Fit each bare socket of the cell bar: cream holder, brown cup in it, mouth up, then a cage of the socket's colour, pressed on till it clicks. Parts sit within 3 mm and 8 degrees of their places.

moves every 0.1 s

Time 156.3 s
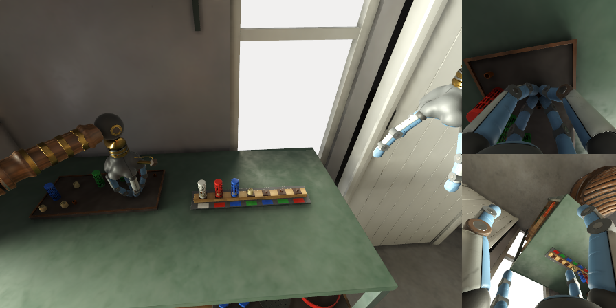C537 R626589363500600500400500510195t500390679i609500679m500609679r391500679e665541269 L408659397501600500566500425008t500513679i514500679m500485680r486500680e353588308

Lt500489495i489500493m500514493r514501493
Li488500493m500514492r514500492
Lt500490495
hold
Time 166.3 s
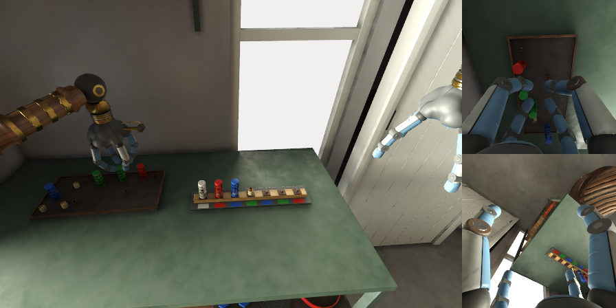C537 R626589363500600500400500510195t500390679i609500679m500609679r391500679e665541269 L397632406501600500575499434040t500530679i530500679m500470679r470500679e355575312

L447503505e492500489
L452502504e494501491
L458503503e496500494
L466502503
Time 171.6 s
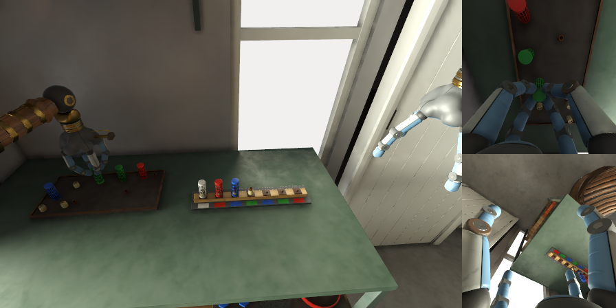C537 R626588363500600500400500510195t500390679i609500679m500609679r391500679e665541269 L371640409500600500575500434020t500520678i520500678m500480679r480500679e351579306

L516466498e504482507
Re499499504 L527465496e505481508
L538469495e506485509
L546477494t500485492i480501488m500523487r523499487e508492512
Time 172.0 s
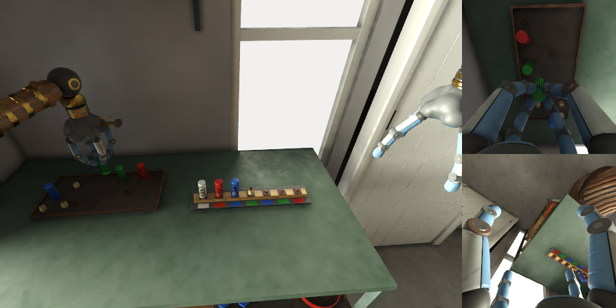C537 R626588363500600500400500510195t500390679i609500679m500609679r391500679e665540269 L384626408500600501576500434020t500520678i520500678m500480679r480500679e351571308

L550483494t500483491i477501486m500526485r525499485e511495515
L552488494t500481489i475501484m500529482r528499483e512495515
L552492494t500482490i476501485m499527484r526500484e514498517
L553494494500500499500t500484492i479501488m499524487r523500487e515499518
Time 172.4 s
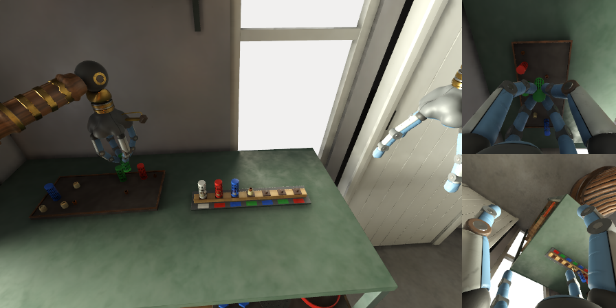C537 R626589363500600500400500510195t500390679i609500679m500609679r391500679e665541269 L404623406500600500575500434020t500520678i520500678m500481679r480500679e356569314

L553494494t500483491i477501486m499526485r525500485e518499521
L552494493t500484491i479501487m500524486r523499486e519498521
L552495493t500483490i477501486m500526484r525499485e521500522
L552494494t500481489i475501484m500528482r528499483e523499523
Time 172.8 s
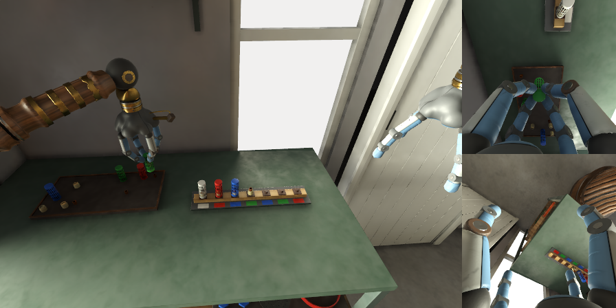C537 R626589363500600500400500510195t500390679i609500679m500609679r391500679e665541269 L430620403500600500576500435020t500520679i520500678m500481679r480500679e363569322

L553494494t500483490i477501486m500526484r525500485e525496523
L552495493t500486492i481501489m499521488r521500488e526497523
Re499502504 L552494493t500484491i479500487m499524486r524500486e529498523
L552494493t500486492i481500489m499521488r521499488e532496524
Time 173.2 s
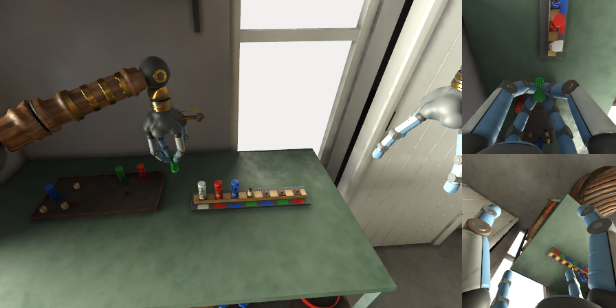C537 R626589363500600500400500510195t500390679i609500679m500609679r391500679e665540269 L453618401500600500576500435020t500520679i520500678m500481679r480500679e374566332

L552496493t500484491i479500487m500524486r524499486e533498523
L552493494t500485492i480501489m500522488r522499488e534495522
L552494493i480501488m500523487r522500487e535496521
L551495493e538499521
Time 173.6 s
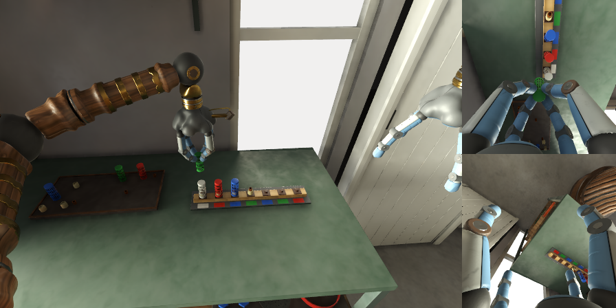C537 R626589363500600500400500510195t500390679i609500679m500609679r391500679e664541269 L476616398500600500576500435020t500520679i520500678m500481679r480500679e388564341

L551494494e539496519
L552496494i481501489m499521488r521499488e541498518
L552498493e543500517
L551502493i480501488m499523486r522500487e544499515
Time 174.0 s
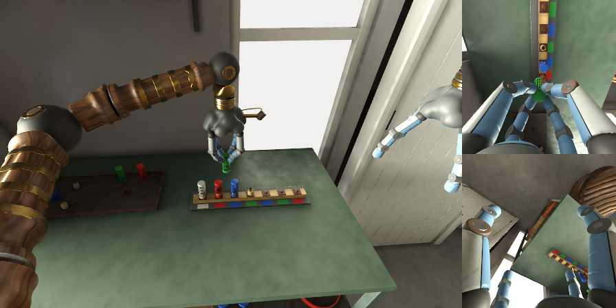C537 R625589363500600500400500510195t500390679i609500679m500609679r391500679e664541268 L500615396500600500576500435020t500520679i520500678m500481679r480500679e405563349

L547510494
L543517494i481501489m500522488r521500488
L533526495t500483490i479500487m500524486r524499486
L522531496t500481489i476500485m500526484r526499484e520516505
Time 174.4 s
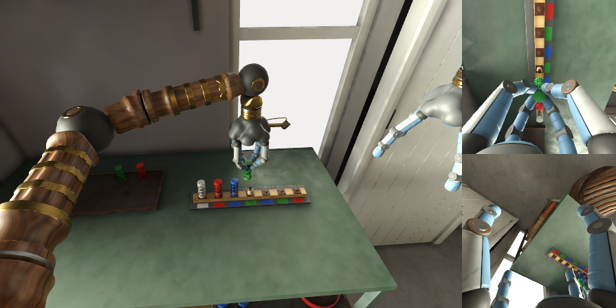C537 R625588363500600500400500510195t500390679i609500679m500609679r391500679e664540269 L517624394500600500576500435020t500520679i520500678m500481679r480500679e420566353

L511529498t500480488i473501483m499529481r529499482e512514503
L504523499
L500515498
L500509498t500485492i481501489m500522488r522500488
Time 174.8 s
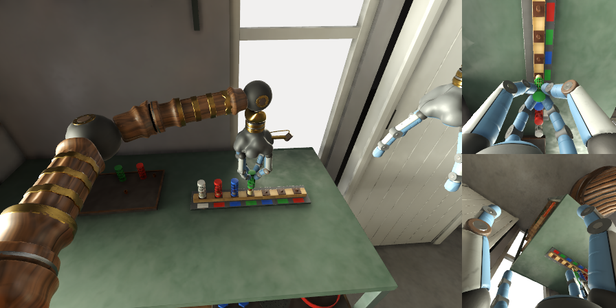C537 R625588363500600500400500510195t500390679i609500679m500609679r391500679e664540268 L520633394500600500576500435020t500520679i520500678m500481679r480500679e423571354

L499504499i482501489m500521488r521500488
hold
hold
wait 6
L498499499
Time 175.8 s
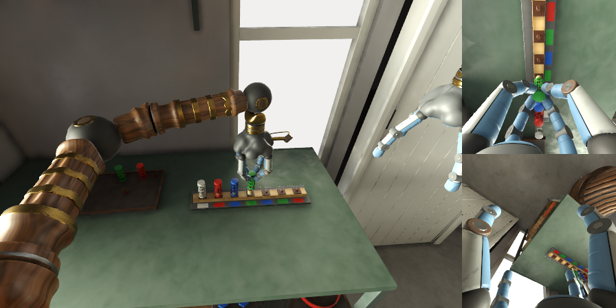C537 R625588363500600500400500510195t500390679i609500679m500609679r391500679e664540268 L519634394501600500576500434020t500520679i520500678m500481679r480500679e422572354

L497500499
hold
hold
hold
L499500499
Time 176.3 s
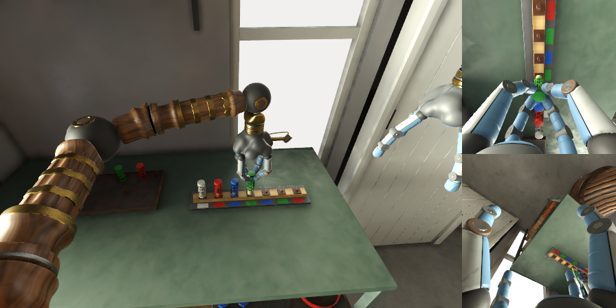C537 R625588363500600500400500510195t500390679i609500679m500609679r391500679e664540268 L519634394501600500576500434020t500520679i520500678m500481679r480500679e422572354

L498502499
L497503499
L498504499
L499504499t499484491i481500489m499522487r522500487
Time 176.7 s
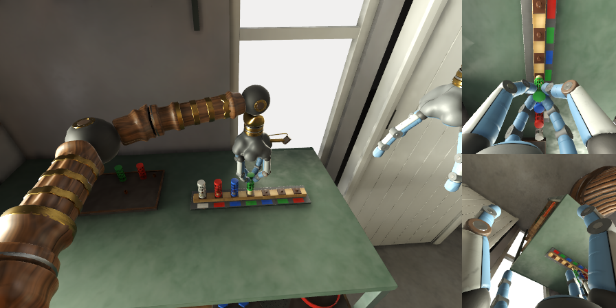C537 R625588363500600500400500510195t500390679i609500679m500609679r391500679e664540268 L519636394501600500576500434020t500520679i520500678m500481679r480500679e422573354

L499504499
L499504499
L499504499
L499504499
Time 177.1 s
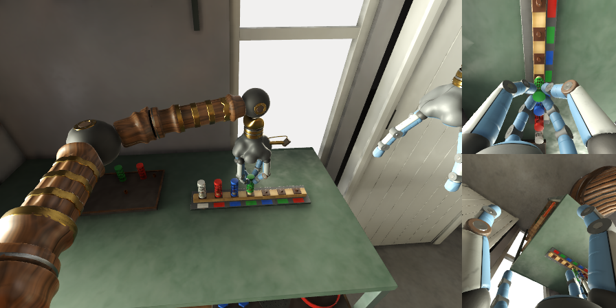C537 R625588363500600500400500510195t500390679i609500679m500609679r391500679e664541268 L519638394501600500576500434020t500520679i520500678m500481679r480500679e422574354

L499504499
L499504499
L499503499
L499503500
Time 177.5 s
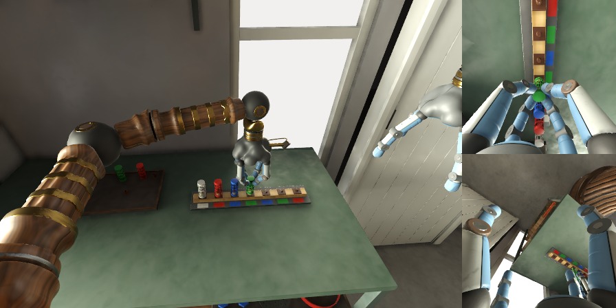C537 R625588363500600500400500510195t500390679i609500679m500609679r391500679e664540268 L519640394501600500576500434020t500520679i520500678m500481679r480500679e422575353

L499504500
L500504499
L499503499e504499501
L499503499
